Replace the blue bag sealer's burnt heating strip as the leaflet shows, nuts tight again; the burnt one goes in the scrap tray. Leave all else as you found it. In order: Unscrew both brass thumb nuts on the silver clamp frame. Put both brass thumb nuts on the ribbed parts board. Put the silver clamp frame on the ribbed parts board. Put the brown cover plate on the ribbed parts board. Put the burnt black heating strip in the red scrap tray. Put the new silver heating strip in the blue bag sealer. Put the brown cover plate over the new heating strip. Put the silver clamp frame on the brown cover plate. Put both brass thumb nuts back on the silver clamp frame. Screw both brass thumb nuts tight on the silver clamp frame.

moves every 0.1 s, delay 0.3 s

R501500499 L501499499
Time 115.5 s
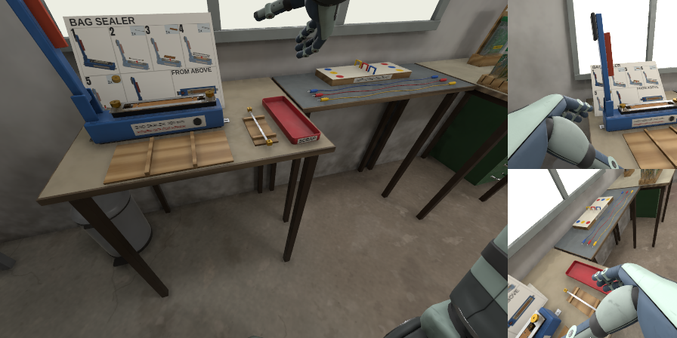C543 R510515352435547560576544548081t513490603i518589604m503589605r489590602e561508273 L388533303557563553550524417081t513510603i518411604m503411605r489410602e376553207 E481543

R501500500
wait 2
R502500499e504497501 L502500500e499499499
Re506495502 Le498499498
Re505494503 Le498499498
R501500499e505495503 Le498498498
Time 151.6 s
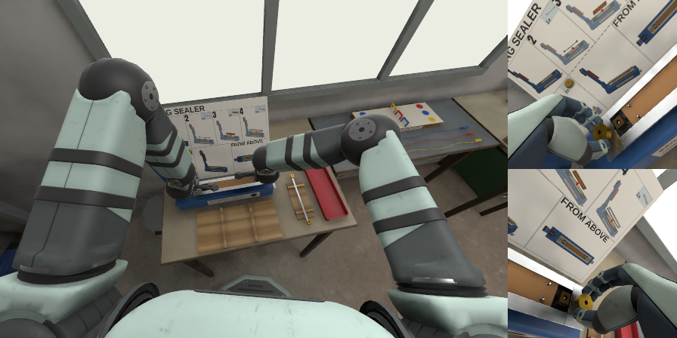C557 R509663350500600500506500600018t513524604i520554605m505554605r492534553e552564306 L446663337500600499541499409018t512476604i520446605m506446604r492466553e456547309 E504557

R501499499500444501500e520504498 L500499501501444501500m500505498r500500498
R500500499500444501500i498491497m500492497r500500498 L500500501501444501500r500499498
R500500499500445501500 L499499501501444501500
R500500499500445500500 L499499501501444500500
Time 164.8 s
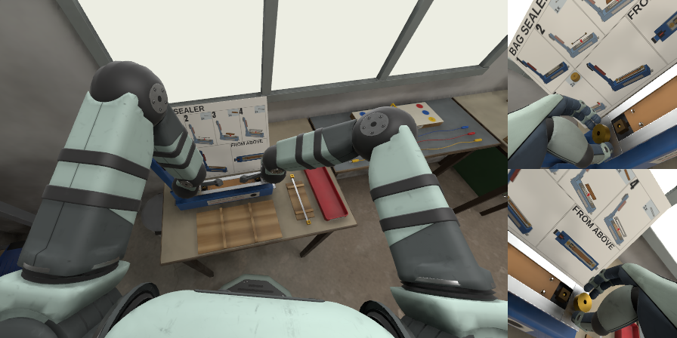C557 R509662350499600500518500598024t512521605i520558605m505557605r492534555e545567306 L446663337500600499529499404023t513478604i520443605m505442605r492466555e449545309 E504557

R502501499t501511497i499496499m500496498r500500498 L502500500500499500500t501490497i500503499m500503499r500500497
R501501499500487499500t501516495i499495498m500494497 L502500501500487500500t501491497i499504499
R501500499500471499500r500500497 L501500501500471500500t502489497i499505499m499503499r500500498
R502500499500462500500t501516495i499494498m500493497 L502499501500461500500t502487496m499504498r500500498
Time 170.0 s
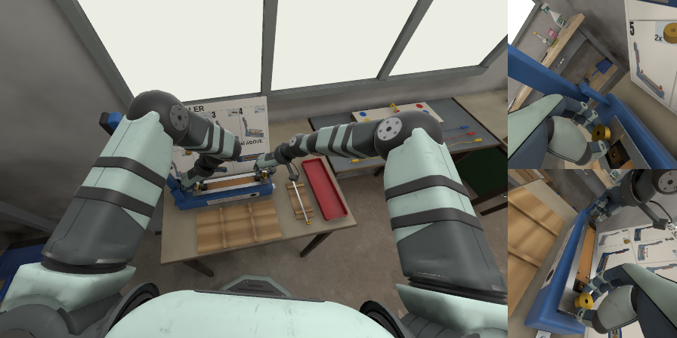C557 R508663350500600500400500501018t513525604i520555605m504554605r492535549e556569306 L446663337499600499589501546017t510476604i520446605m504447605r492465548e457564312 E504557

R500499498500544500500t500499500i500501500e521481497 L500499500500544499500t501501500i500499500
R500498498500554500500t500499500i500501500m500501500 L501499499500553499500t501501500m500500499
R500498499500555500500t500497500i500503500m500503500 L500498499500554500500t500503500i500497501m500498500
R500499499500555499500t500495500i500505500m500506500r500499502 L500499499500555500500t501506500i500494500m500493500r500500502
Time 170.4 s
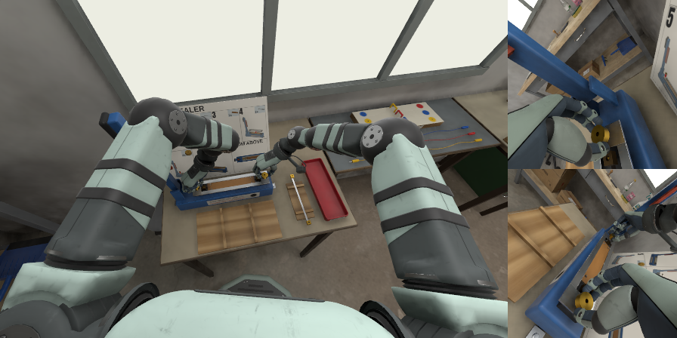C557 R508663349500600500400500506021t513523604i520557605m504556605r492534549e560565305 L446663337500600500591500541020t509478604i520446604m505445605r492466549e458560311 E504557

R500500500500555499500t500495500r500499504 L499500499500555499500t502505500i500494500m500492500r500500504
R499499500500554499500m501503500r500500505e481505503 L499500499500554499500t502503500m501495500r500500505
R498499500500553500500t500502500i500498500m501498500r500500505 L499499499500553499500t502496500i500501500m501502500r500500505
R498499500501548500500t500505500i500493500m501494500 L500499499501547500500t501494500i500506500m501507500
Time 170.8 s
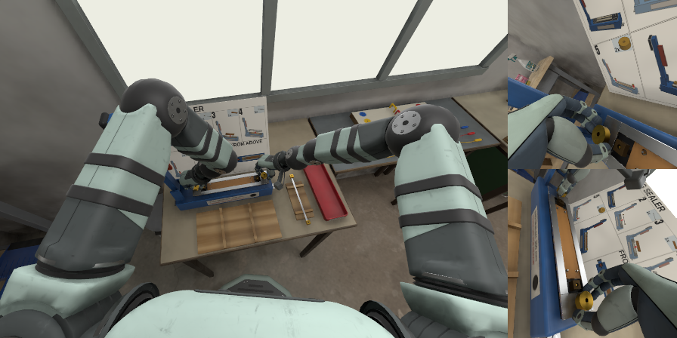C557 R508663349500600499438501578029t513519604i520561605m504560605r492534550e560560305 L445663337500600499592500460029t510482604i520441605m505440605r492466550e459551309 E504557

R499499500501541499500t500504500i500490500m500491500 L500499499501540499500i500509500m500510500
R500500500500534499500t500504500i500495500m500495500 L500500499500534499500t500496500i500504500m500504500
R499501499499521499500t500498500i500496500m500495500 L500499500500520500500t500497500i500504500m500504500
Rt501506499i499498499m500499499r500500499 L501500500t500498500i499501500m500501500
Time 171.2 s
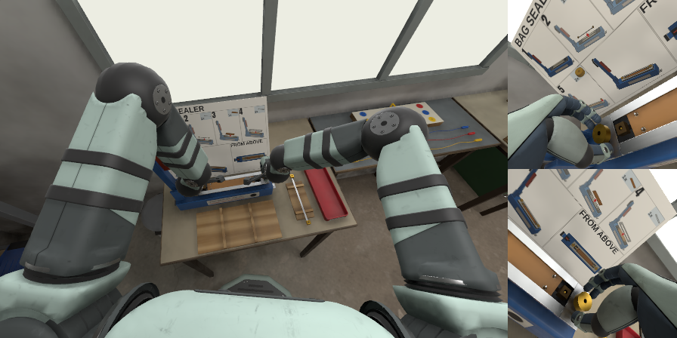C557 R508662350499600500508500600025t513521604i520558605m505558605r492534555e548566306 L446663337500600500539500408025t512479604i520442605m506442605r492466555e452546309 E504557

R502501499t501512497i499495498m500496497r500500498 L502500500500501500500t501492498i499504499m500504499r500500498
R502501499500496500500r500500497 L502500499500496500500t502485496i499507498m499506498
R501501499501482500500i499494499m500495499 L501500499500482500500t502484495m499506497r500500497
R501500499500468500500t500512497i499494498m500494499r500500498 L501500499500468500500t502489497m500505498
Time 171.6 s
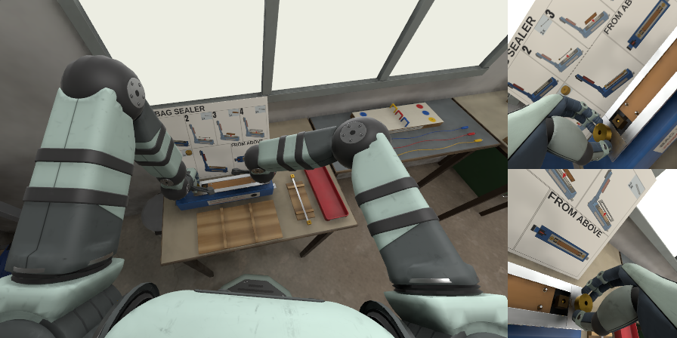C557 R509663350500600500533500594020t513522604i520553605m505554605r492534555e543569306 L446663337500600500515500401020t512478605i520445605m506446605r492466556e447545308 E504557

R502500498500460501500t501514496i499492498m499493498r500500498 L502499500501459501500t502488497i499508498m500506498r500500498
R502501498500452501500t501515496r500500498 L501500501501452501500t502486496r500500498
R501500498500447500500t500515496r500500498e533492496 L501500501501447501500t503484495i498508497m500507497r500500498
R501500498500445500500r500500498 L501499500501445501500i498507498r500500498
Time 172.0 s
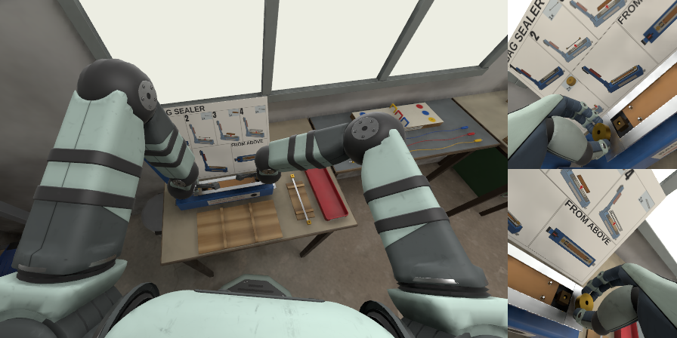C557 R508663350500600500500500600018t513523604i520553605m506554605r492534552e553563306 L446663337500600499547499412018t512476604i520446605m505447605r492466553e455548309 E504557

R501500499500445501500 L500500500500445500500t505483495r500500498
R501500499500444501500t499513496i498491497r500501498 L500500501500445500500r500500498
R501501499500445500500 L500500501501445500500
R501501499500444500500 L500500501501445500500
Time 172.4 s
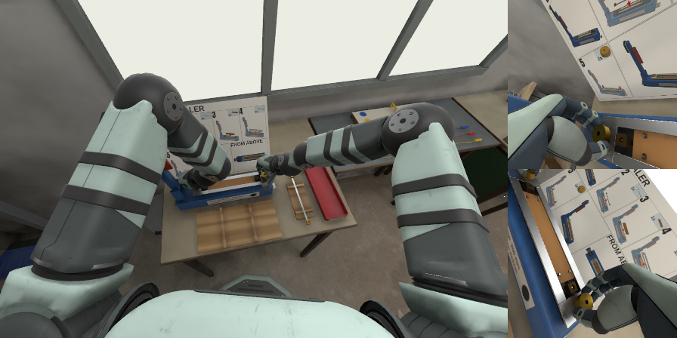C557 R508663350500600500429500570017t514524604i520554605m504554605r492534550e562561305 L445663337500600500596500472017t510477604i520447605m506447605r492466550e459554310 E504557

R501500500500445500500 L499500501500446500500t506484495i499508497m499508497r500499499
R501501500500447500500r500501499 L499500501500447500500
R501500500500454500500 L499500501501454500500
R501499499500473500500e482527498 L499498501501473500500e496510501
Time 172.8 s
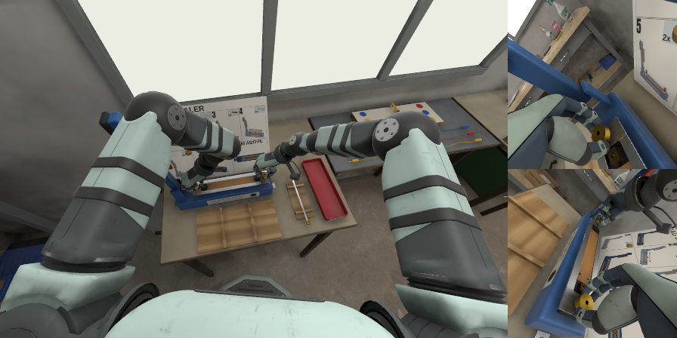C557 R508663350500600500400500494017t513524604i520553605m504554605r492535548e555570307 L446663337500600500585500552017t510476604i519446605m506447605r492466549e456565313 E504557

R501497499 L499497500t506485496i499509498r500499499
R501496499 L499496500500499500500
R501496499 L499495500
hold
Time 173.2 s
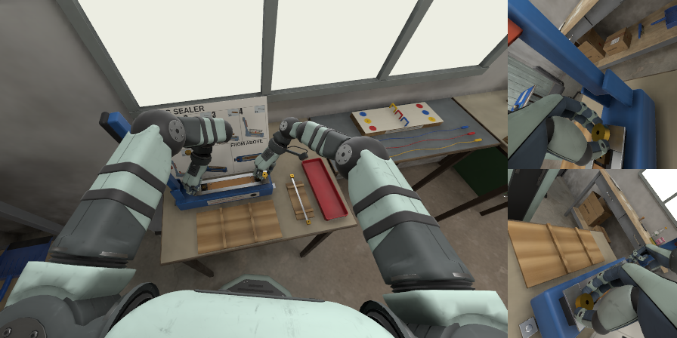C557 R508663350499600500418500443017t513524604i520553605m504554605r492536547e548581306 L446663337500600500547500589017t511476604i520446605m505446605r492465548e454571313 E504557

L498496500
Li499511497r500499500
hold
R501498499
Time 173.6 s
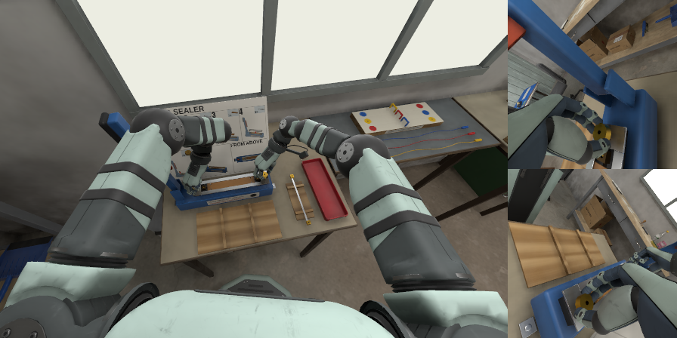C557 R508662349499600500418499443017t512524604i520553605m504555605r492536547e548580306 L446662337500600499546501589017t512476604i520445606m505447605r492464547e453570313 E504557

R501496499
R500495499
R499494498t499508498i500494498m501494498r500501499
R500493497
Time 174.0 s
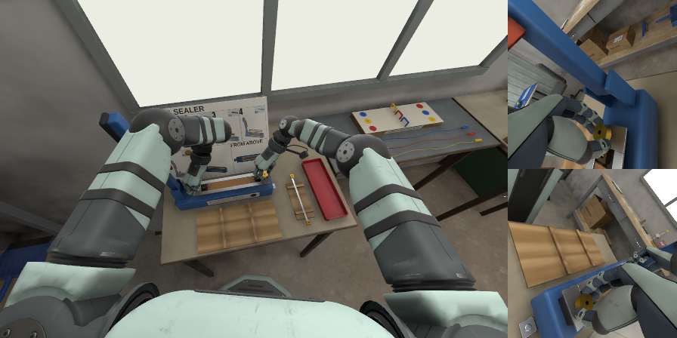C557 R508662350500600500417500444017t512524604i520553605m504554605r492536547e548579306 L446662337500600499546501589017t512476604i521446606m505447605r492463547e453570313 E504557

R500495497i499495499
Rt500510498i499496499
hold
hold
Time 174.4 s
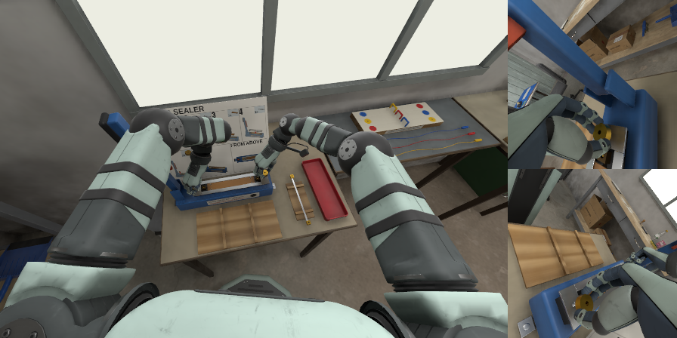C557 R508659350500600500417500444018t511523604i520552605m506554605r492536546e549577306 L446662336500600499546501589017t513476604i521446606m505447605r492463547e453570313 E504557

Rt502510497
hold
R500499497
hold
